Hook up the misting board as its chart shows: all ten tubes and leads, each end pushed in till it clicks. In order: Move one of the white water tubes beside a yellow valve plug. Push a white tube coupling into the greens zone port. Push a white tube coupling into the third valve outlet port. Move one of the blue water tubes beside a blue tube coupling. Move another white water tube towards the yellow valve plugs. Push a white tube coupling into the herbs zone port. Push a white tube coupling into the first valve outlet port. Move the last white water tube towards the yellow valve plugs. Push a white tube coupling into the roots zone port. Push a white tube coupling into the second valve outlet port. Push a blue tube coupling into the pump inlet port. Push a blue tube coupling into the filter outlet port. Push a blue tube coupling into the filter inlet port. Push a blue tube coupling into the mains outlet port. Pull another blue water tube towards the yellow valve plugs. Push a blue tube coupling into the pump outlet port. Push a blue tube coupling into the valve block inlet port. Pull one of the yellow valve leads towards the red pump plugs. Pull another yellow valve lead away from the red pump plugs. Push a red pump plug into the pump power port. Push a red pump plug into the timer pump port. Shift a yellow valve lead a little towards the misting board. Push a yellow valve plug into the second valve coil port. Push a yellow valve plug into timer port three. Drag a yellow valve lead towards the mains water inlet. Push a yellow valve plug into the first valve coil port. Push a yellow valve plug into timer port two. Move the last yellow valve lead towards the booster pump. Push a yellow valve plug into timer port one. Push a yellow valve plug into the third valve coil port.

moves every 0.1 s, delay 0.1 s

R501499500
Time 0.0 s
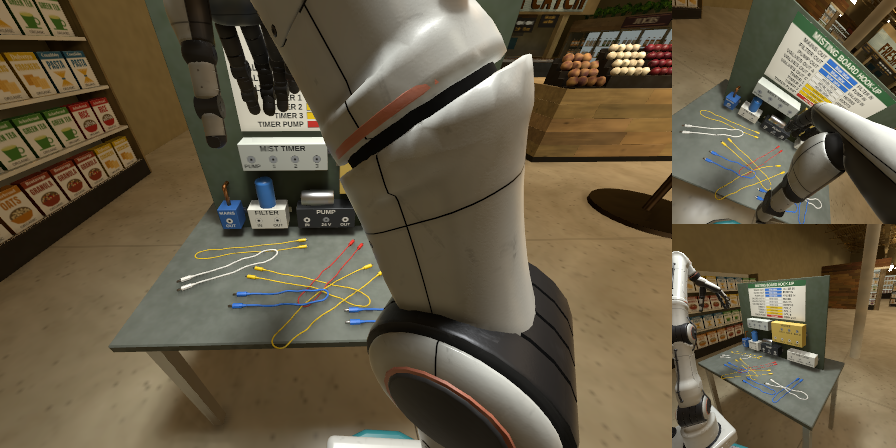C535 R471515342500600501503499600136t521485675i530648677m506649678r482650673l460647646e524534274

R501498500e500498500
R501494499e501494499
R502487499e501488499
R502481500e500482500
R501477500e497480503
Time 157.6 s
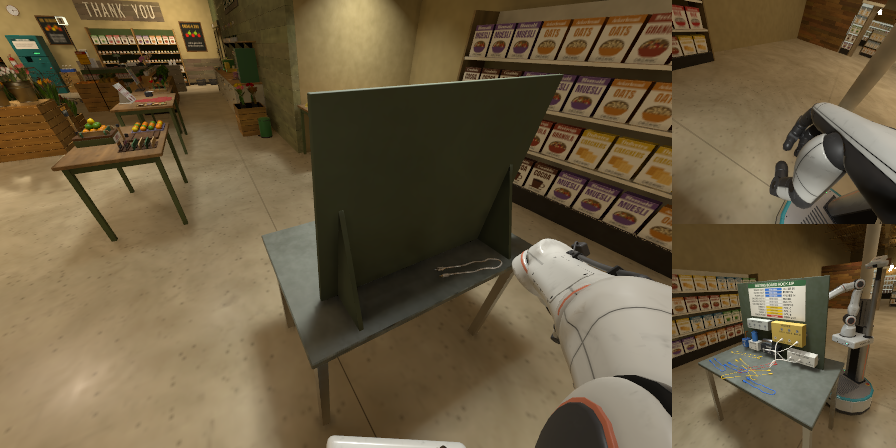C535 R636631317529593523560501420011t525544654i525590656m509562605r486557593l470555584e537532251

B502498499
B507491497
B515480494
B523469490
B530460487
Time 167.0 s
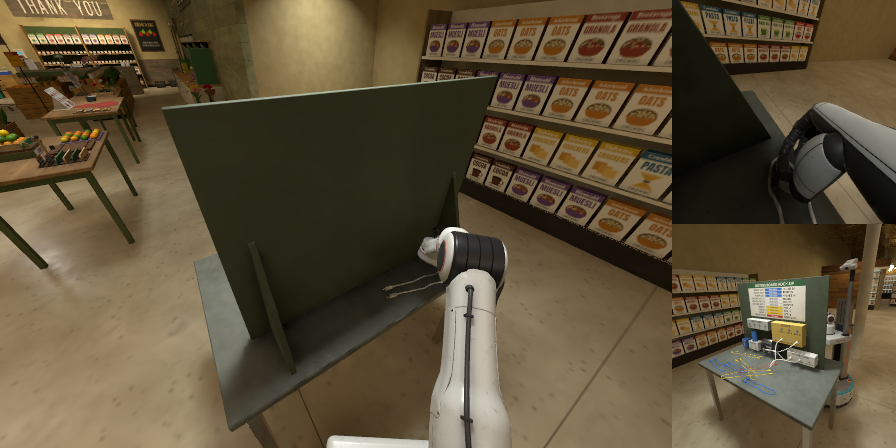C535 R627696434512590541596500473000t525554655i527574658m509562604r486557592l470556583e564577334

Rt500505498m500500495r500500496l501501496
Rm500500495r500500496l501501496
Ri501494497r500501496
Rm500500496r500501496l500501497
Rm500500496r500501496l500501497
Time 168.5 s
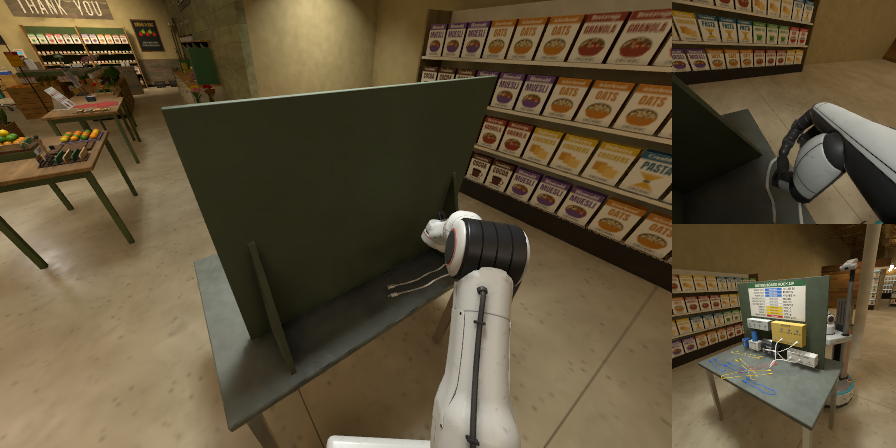C535 R625669427515590541595499468000t526554655i529573658m510564588r486561579l469560572e560559322

R486450463499510501500t501520489i502481486
R485454460499511501500t502522488i503479485
R485456457499512500500t503524486i505477483
R484458454499512500500
R483461453499512501500
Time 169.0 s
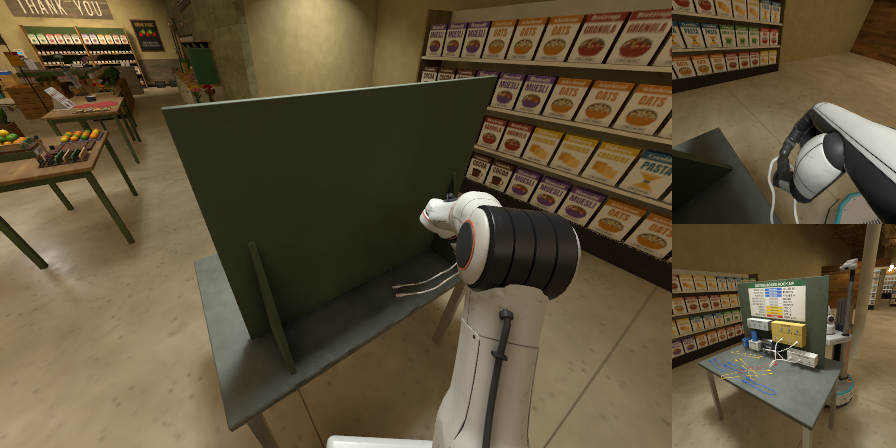C535 R618644404522590538586500450000t525555655i527573658m510564588r486561579l469560572e553543303

R482463452499513501500
R482464451499513500500
R482466450498513500500
R482467448498514501500
R482469448499514501500
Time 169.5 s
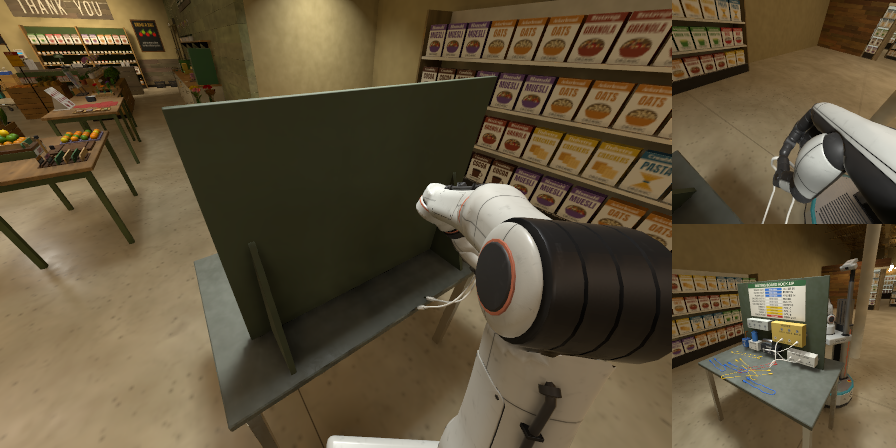C535 R609625377530590532572501431000t525555655i527573658m510564588r486561579l469560572e547534281

R481470448499514500500
R481470447498515500500
R482471447498515501500
R482473447498516501500
R482474447498516500500
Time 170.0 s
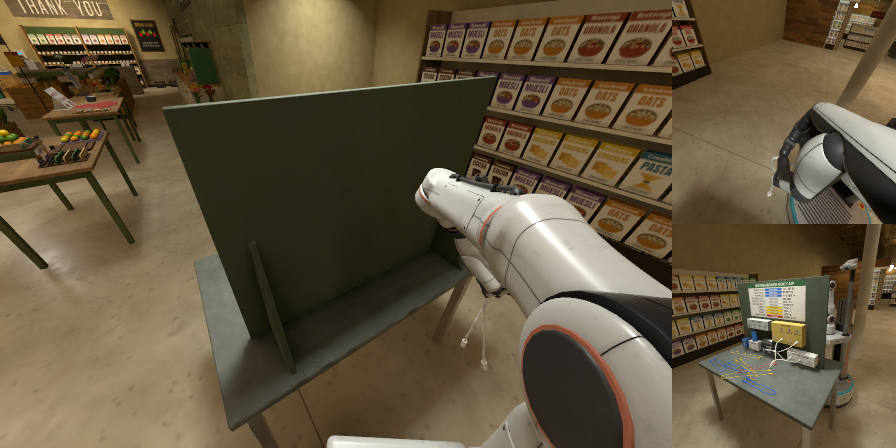C535 R599609348536590524552501415000t525555655i527573658m510564588r486561579l469560572e543531260

R483477452498516500500
R485481458499515501500
R488486467498512501500
R491490475498509500500
R495495487498506500500
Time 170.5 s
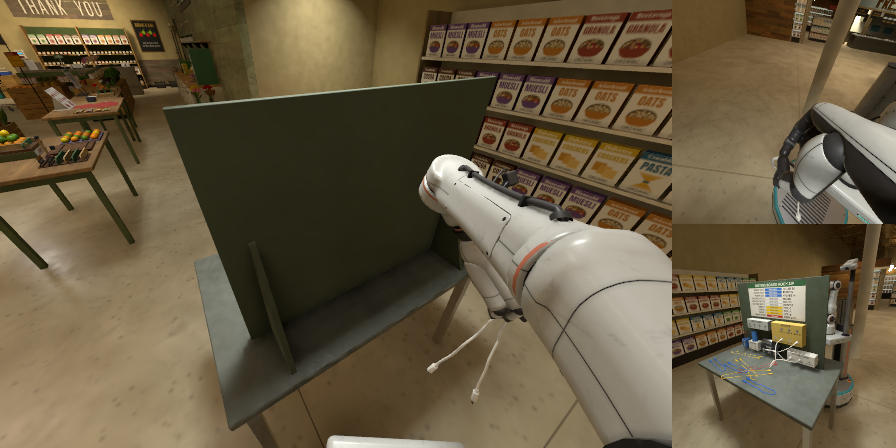C535 R592600327540590515532502405000t524555655i527573658m510564588r486561579l469560572e542532246

hold
hold
Rt503521489i505480486
Rt502516491i503483489m500501498r500501498l500501499
R501500499t502512494i503487492
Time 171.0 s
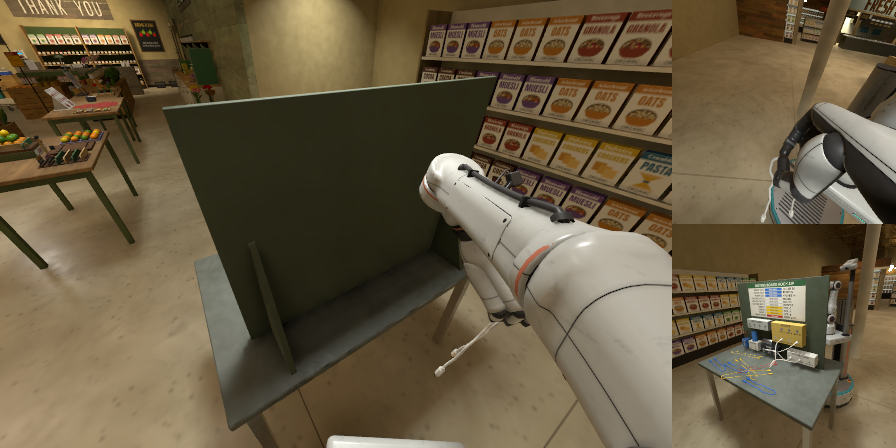C535 R592600326540591513530500404000t524555655i527573658m510565588r486561579l468560571e542532247

R502500500m499500500r500501499
R501500500i503488492m500499501r499500500l501499501
Rr499500501
Rt501512494m500500501
hold
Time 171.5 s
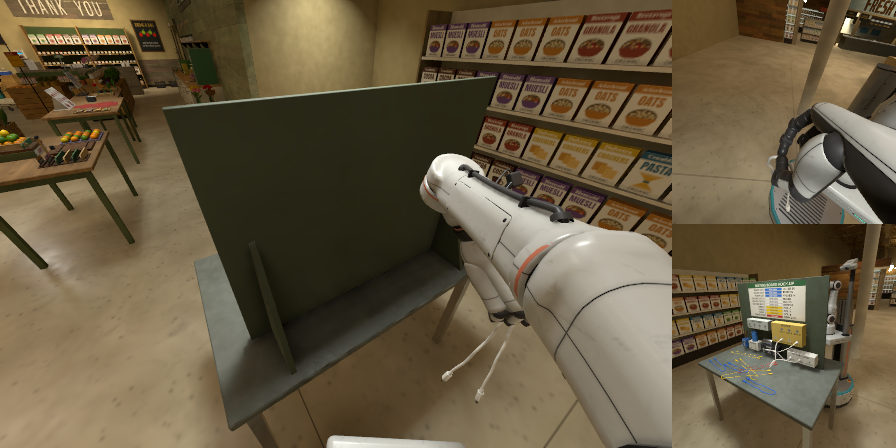C535 R592600326540591513530500404000t528554655i532573658m509564588r485562579l468560572e542532247

Rm500500501
B499501499
B496504496
B492507491
B489511487
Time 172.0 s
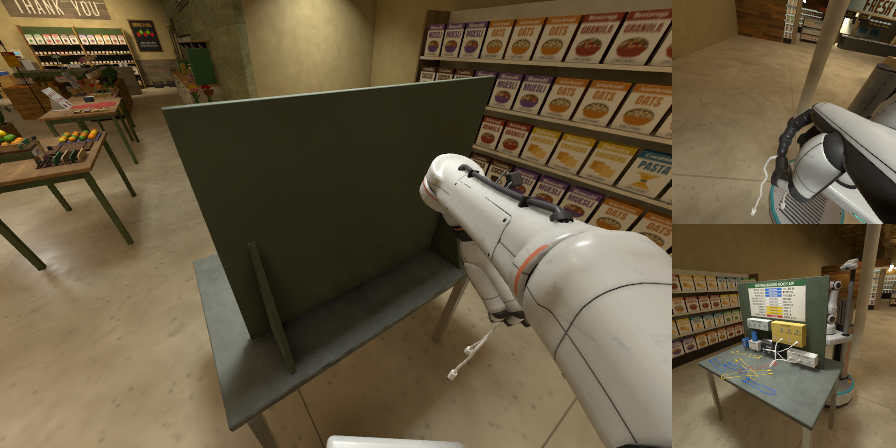C535 R592600326540591513530500404000t528554655i532573658m509564589r485562579l468560572e542532247

B486514484
B483517481
B480520477
B477523473
B473526469
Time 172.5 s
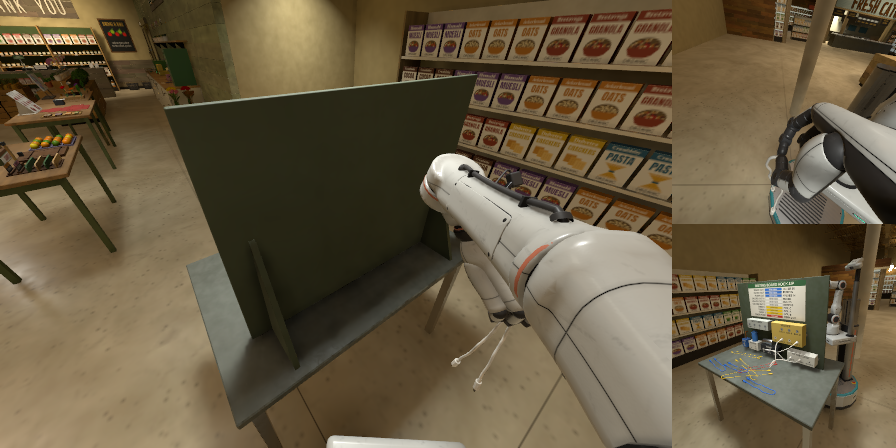C535 R592600326540591513530500404000t528554655i532573658m509564589r485562579l468560572e542532247

B471529466
B469532463
B466535460
B463538457
B461540454
